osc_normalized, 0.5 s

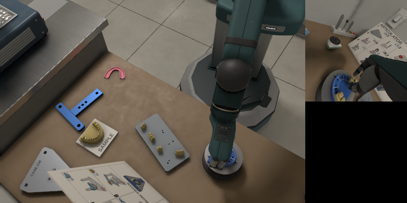R 712 71 83, 1 0 -100, 100 9 1, 13, tips 15 27 124, 15 66 126, 6 44 74. Camera 987 71 797, -45 -27 -85, -39 92 -9

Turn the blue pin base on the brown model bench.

[-0.122, 0.056, 0.107, -0.132, -0.006, 0.210, 0.77, 0.001, 0.006, 0.000, 0.000, 0.000, 0.000, 0.001, -0.007, 0.000]
